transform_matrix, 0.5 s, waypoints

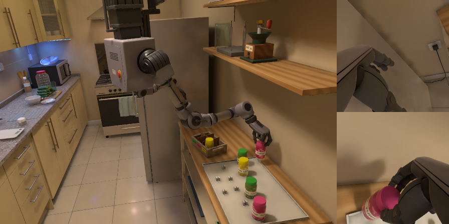R 536 -470 1002, 0 0 -100, 39 -92 0, 41, tips 15 19 124, 23 75 126, 5 74 125, -12 42 56, -28 40 51. L 592 425 1005, 0 0 -100, -100 0 0, 96, tips 15 12 123, 26 -105 124, 5 -106 125, -16 -106 122, -40 -102 103. Base. Camera -487 -1196 1699, 47 80 -38, 85 -53 -6
right matrix: 0.919 0.394 0.002 0.536 0.394 -0.919 -0.003 -0.470 0.000 0.004 -1.000 1.002; gripper: 0.041; thumb: 0.015 0.019 0.124; index: 0.023 0.075 0.126; middle: 0.005 0.074 0.125; ring: -0.012 0.042 0.056; little: -0.028 0.040 0.051
left matrix: 0.000 -1.000 -0.001 0.592 -1.000 0.000 0.000 0.425 0.000 0.001 -1.000 1.005; gripper: 0.096; thumb: 0.015 0.012 0.123; index: 0.026 -0.105 0.124; middle: 0.005 -0.106 0.125; ring: -0.016 -0.106 0.122; little: -0.040 -0.102 0.103
base: 0.000 0.000 0.000

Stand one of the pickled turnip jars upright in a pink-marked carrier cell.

right matrix: 0.558 0.830 0.002 0.521 0.830 -0.558 0.001 -0.400 0.001 0.001 -1.000 1.015; gripper: 0.026; thumb: 0.020 0.062 0.108; index: 0.021 0.051 0.119; middle: 0.005 0.051 0.117; ring: -0.012 0.043 0.056; little: -0.027 0.040 0.051
left matrix: 0.000 -1.000 0.000 0.593 -1.000 0.000 0.000 0.425 0.000 0.000 -1.000 1.005
